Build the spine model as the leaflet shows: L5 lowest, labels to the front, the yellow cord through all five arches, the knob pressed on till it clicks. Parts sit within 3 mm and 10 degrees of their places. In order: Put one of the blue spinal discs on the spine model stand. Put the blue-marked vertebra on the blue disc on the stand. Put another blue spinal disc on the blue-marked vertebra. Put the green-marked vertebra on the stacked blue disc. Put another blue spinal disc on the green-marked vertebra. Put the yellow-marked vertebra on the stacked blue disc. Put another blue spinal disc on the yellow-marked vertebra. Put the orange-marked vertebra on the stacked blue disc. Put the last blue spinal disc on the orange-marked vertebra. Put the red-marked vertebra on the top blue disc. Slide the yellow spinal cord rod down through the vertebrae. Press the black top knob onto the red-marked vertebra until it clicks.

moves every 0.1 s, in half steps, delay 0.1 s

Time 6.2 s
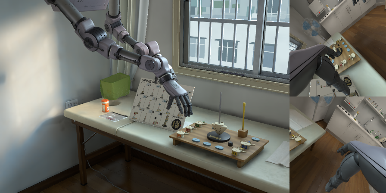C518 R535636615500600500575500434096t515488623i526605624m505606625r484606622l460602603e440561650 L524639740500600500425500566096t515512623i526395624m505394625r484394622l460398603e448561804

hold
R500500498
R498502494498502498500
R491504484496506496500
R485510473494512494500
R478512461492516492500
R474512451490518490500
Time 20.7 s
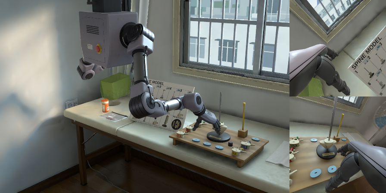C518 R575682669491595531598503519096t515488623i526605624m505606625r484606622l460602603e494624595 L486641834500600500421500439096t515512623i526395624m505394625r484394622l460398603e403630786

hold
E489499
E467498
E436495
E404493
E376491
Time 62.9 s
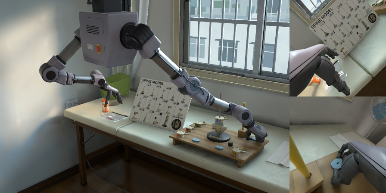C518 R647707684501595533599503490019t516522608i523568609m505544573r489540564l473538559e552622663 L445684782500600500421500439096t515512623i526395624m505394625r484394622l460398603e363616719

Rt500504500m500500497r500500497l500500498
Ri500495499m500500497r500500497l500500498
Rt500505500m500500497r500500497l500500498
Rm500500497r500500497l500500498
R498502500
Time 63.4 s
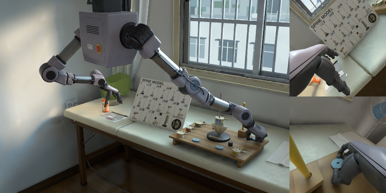C518 R648707684501595533599503490018t516523608i523568609m505544568r489540560l473538555e552621663 L445684782500600500421500439096t515512623i526395624m505394625r484394622l460398603e363616719

R498494498m500500497r500501497l500501498
R496482498
R490464497t500503499m500501497r500501499l500501498
R479452494500498500500i500496499m500501499r500501500l500501499
R465442493
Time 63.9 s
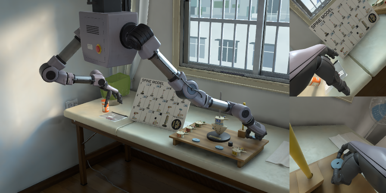C518 R646702684501595532599503490018t515523609i523568609m505544564r488541557l473539552e544629655 L445684782500600500421500439096t515512623i526395624m505394625r484394622l460398603e363616719

R453432492500496500500t500504498i499495498r500501500
R443428492l500501499
R439424493502496500500m500500499r500501499
R437424493
R437422495502496502500
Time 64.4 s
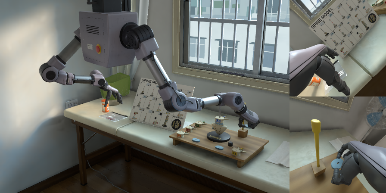C518 R632683682501595532600502493018t515523608i523568610m505545563r488543556l472540551e529636635 L445684782500600500421500439096t515512623i526395624m505394625r484394622l460398603e363616719

R438424499
R438422501500496502500
R438422503
R438422505
R438422507
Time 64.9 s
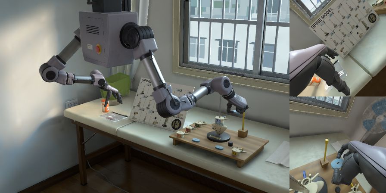C518 R615662682500595532600502494018t515523608i523568610m505545563r488543556l472540551e523634621 L445684782500600500421500439096t515512623i526395624m505394625r484394622l460398603e363616719

R440426509502498502500
R443432511
R449438510500496502500
R457450509
R466464507
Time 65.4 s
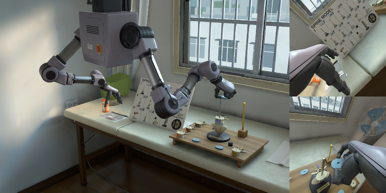C518 R599643684500595533600502496018t515523608i523568610m505545563r488543556l472540551e522632615 L445684782500600500421500439096t515512623i526395624m505394625r484394622l460398603e363616719

R476476504
R486486501t501503499
R494494500t501501500i500497499m500500501r500499501l500500501
Rm500500503r500499503l500499502
Rr500499503
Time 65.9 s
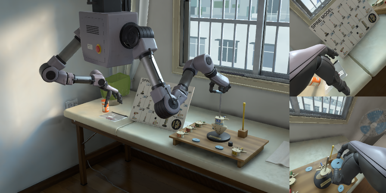C518 R594638685499595533600502496019t516523609i523568610m505545564r488542556l472540552e522632615 L445684782500600500421500439096t515512623i526395624m505394625r484394622l460398603e363616719

Rm500499503r500499503l500499502
hold
hold
hold
R507500515500498500500
R516500529500496500500
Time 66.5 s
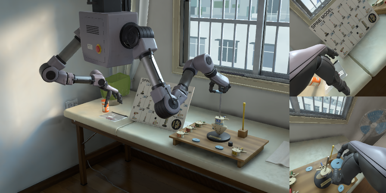C518 R594638685499595533600503496018t516523609i523568610m505544567r488541560l473539554e522632615 L445684782500600500421500439096t515512623i526395624m505394625r484394622l460398603e363616719

R519500539500494500500
R517502537500494500500
R512502529500496500500
R507502517
R503504508
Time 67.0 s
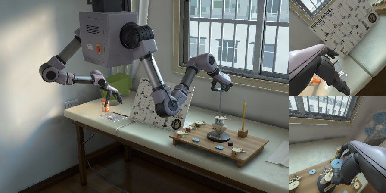C518 R599639694497594533600503501018t516523609i523568610m505544567r488541560l473539554e522639635 L445684782500600500421500439096t515512623i526395624m505394625r484394622l460398603e363616719

R502506502
R500506500
R500506500
R500506500
R500506500
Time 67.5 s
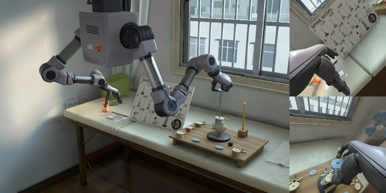C518 R599640694497595533600503501018t516523609i523568610m505544567r488541560l473539554e522639635 L445684782500600500421500439096t515512623i526395624m505394625r484394622l460398603e363616719

R500506500
R498506500
Rt500503499m500500501l500500501
R500500500
hold
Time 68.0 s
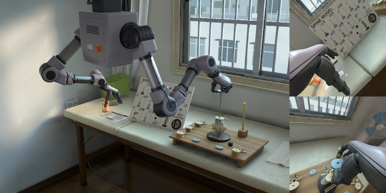C518 R599641694497594533600503501017t516523608i523567609m505544568r488541560l473539555e521640635 L445684782500600500421500439096t515512623i526395624m505394625r484394622l460398603e363616719

hold
R500512500
R500528500
R500542500
R500552500
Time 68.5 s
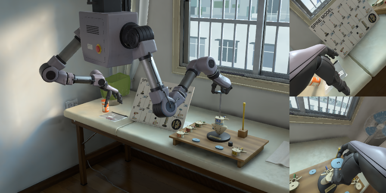C518 R599644694497594533600503501017t515523608i523567609m505544568r488541560l473539555e519640635 L445684782500600500421500439096t515512623i526395624m505394625r484394622l460398603e363616719

R500564500
R500574500i500497500l500500499
R500574500t501503499i500496500m500500499r500500499
R500576500t501504499i500496499m500501498l500500498
R500570500i500495499m500500497r500501498
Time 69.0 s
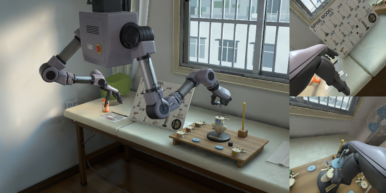C518 R599660694497594533600503501017t515524608i523567610m505544568r488541560l473539554e511642635 L445684782500600500421500439096t515512623i526395624m505394625r484394622l460398603e363616719

R500560500i500495498m500500497r500501498l500501498
R500550500t501504499m500501497r500501498
R500538500r500501498l500501498
R500526500
R498516500
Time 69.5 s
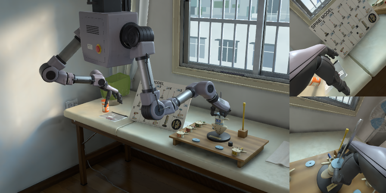C518 R599676694497594533600503501017t515524608i523567609m505545563r488543556l472540551e506644636 L445684782500600500421500439096t515512623i526395624m505394625r484394622l460398603e363616719

R498508500
hold
hold
R500502500
Ri500496499
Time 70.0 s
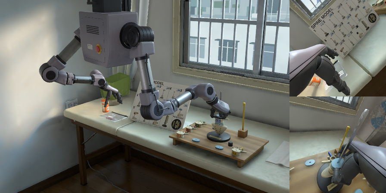C518 R599677694497594533600502501017t515524608i523567610m505545563r488543556l472540551e505644637 L445684782500600500421500439096t515512623i526395624m505394625r484394622l460398603e363616719

Rt500501500i500499500
Rt500499500i500501500
hold
Rt500499500
Rt500498500i500501500
Rt500496501i500503500
Rt500492502i501508500m500499503r500499503l500499502
Rt500494500i501510500m500500506r500499505l500499504
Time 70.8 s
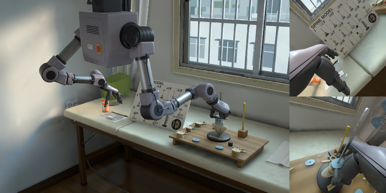C518 R599678694497594533600503501025t515518609i523572610m505545564r488543557l472540551e505644637 L445684782500600500421500439096t515512623i526395624m505394625r484394622l460398603e363616719

Rt500497499i500506500m500500506r500499505l500499505
Ri500501500m500500506r500499505l500499505
Rm500499505r500499504l500499504
Rm500499504r500499504l500499503
R502496494
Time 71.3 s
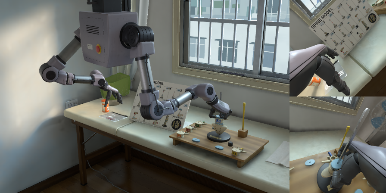C518 R599678694497594533600503501030t515515608i524577610m505544573r489541565l473538558e505644637 L445684782500600500421500439096t515512623i526395624m505394625r484394622l460398603e363616719

R503492486
R504488474
R503486464
R505484459
R505486456
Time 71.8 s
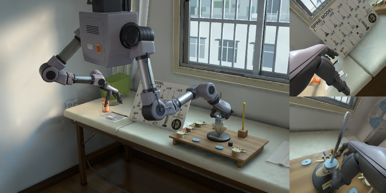C518 R600674687497595533600503501030t515515608i524577610m505544574r489540566l473538559e508641626 L445684782500600500421500439096t515512623i526395624m505394625r484394622l460398603e363616719

R505486459
R503488468
R503494482
hold
hold
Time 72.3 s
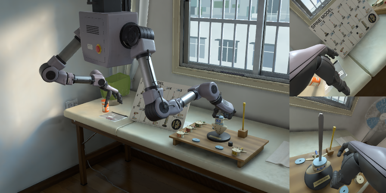C518 R601672680497594533600503501030t515515608i524577610m505544574r489540566l473538559e511636615 L445684782500600500421500439096t515512623i526395624m505394625r484394622l460398603e363616719

hold
hold
R502500500 B500501500
R504500498 B499502500
R506500498 B498503500
R508500495 B498504500
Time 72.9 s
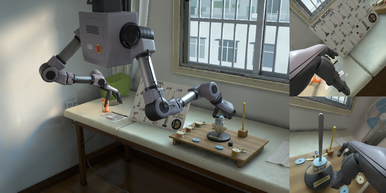C518 R600672680497594533600503501030t515515608i524577610m505544574r489540566l473538559e511635615 L444684782500600500421500439096t515512623i526395624m505394625r484394622l460398603e363616719

R511500493 B498505500
R513498493 B497507500
R515498493 B497508500
R515500491 B496509500
R519500490 B496510500
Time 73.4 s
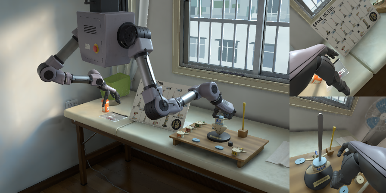C518 R601672680497594533600503501030t515515608i524577610m505544574r489540566l473538559e510633616 L440684784500600500421500439096t515512623i526395624m505394625r484394622l460398603e359616721

R521500488 B495511500
R521502488 B495512500
R521502486 B495512500
R525500486 B495513500
R527498486 B494514500
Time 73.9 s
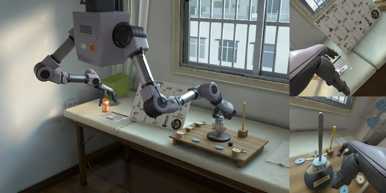C518 R601672680497594533600503501030t515515608i524577610m505544574r489540566l473538559e509631617 L434684788500600500421500439096t515512623i526395624m505394625r484394622l460398603e353616725

R527498486 B494515500
R527500484 B494515500
R527502484 B494515500
R531500482 B493515500
R529500484 B493515500
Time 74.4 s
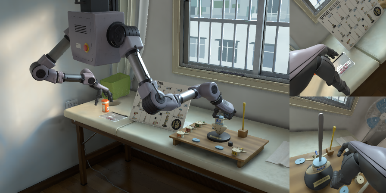C518 R601672680497594533600503501030t515515608i524577610m505544574r489540566l473538559e507628620 L427684792500600500421500439096t515512623i526395624m505394625r484394622l460398603e345616729

R529500482 B493516500
R529500484 B494516500
R529498486 B494516500
R529500486 B494515500
R529500484 B494514499
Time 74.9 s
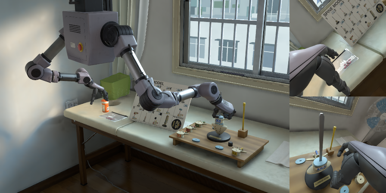C518 R601672680497594533600503501030t515515608i524577610m505544574r489540566l473538559e504625625 L419684797500600500421500439096t515512623i526395624m505394625r484394622l460398603e337616734

R525500484 B494513499
R527498484 B494514500
R525500486 B494513501
R521500488 B495512500
R521500488 B495511500
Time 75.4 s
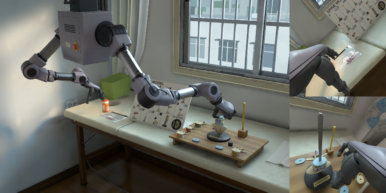C518 R600672680497594533600503501030t515515608i524577610m505544574r489540566l473538559e502623630 L412684801500600500421500439096t515512623i526395624m505394625r484394622l460398603e331616738

R521500488 B496511500
R517498491 B496509500
R515500493 B497508500
R513500491 B497507500
R511500493 B497506500
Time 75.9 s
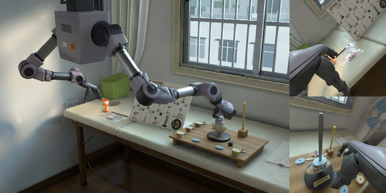C518 R601672680497594533600503501030t515515608i524577610m505544574r489540566l473538559e500623634 L408684803500600500421500439096t515512623i526395624m505394625r484394622l460398603e327616740

R508500495 B498505500
R506500496 B499504500
R506498498
hold
hold
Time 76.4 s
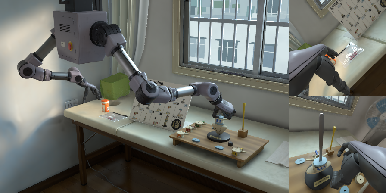C518 R601672680497594533600503501030t515515608i524577610m505544574r489540566l473538559e500622636 L406684804500600500420500439096t515512623i526395624m505394625r484394622l460398603e325616741

hold
hold
hold
Rt500499503i500502504m500500503
Rt500494510i501510512m500503518
Rt500484515i501520515m500519539
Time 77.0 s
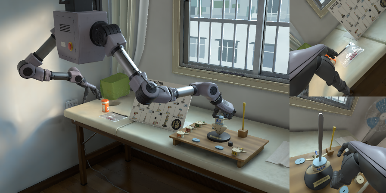C518 R601672680497594533600503501032t515515610i524579613m505543576r489540566l473538559e500622636 L406684804500600500420500439096t515512623i526395624m505394625r484394622l460398603e325616741

Rt500477511i502522509m500551545
Rt500481504i501515501m500553530
Rm500538509
Rt500495499m500519500
hold
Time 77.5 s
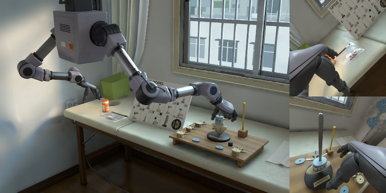C518 R601672680497594533600503501096t515490623i526605624m505600625r489540566l473538559e500622636 L406684804500600500420500439096t515512623i526395624m505394625r484394622l460398603e325616741

Ri500501500
hold
R492500505500502500500t500508502i499492502m500497500
R475496518500508500500t500512501i499488501m500493500
R454492528498518498500t500514501i499487501m500490500
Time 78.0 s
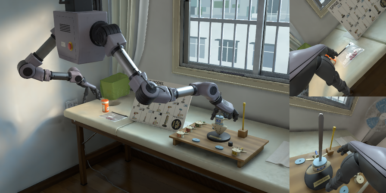C518 R600672680498594533600503500096t515489623i526604625m505606625r489540566l473538559e499622636 L406684804500600500420500439096t515512623i526395624m505394625r484394622l460398603e325616741

R436488525498526496500t500512500i499490500m500490500
R424488526498532496500t500505500i500495500m500490500
R420496534498536496500t500505500i500496500m500490500
R424510550500538498500i500496500m500495500
R429526570500538498500i500499500m500499500
